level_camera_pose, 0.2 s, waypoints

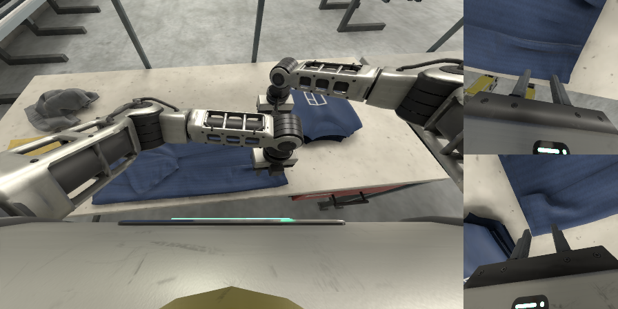R 142 474 389, 0 100 0, -100 0 -2, 41. L 110 465 186, 0 100 0, 99 0 10, 40. Base. Head 0 62. Camera 1337, 0 88 47, 100 0 0
R536619347500600500400500498041 L527616296500600500599500510040 B500500500 E500500

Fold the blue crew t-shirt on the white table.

R536620348500600500400500494041 L534619297500600500599500510040
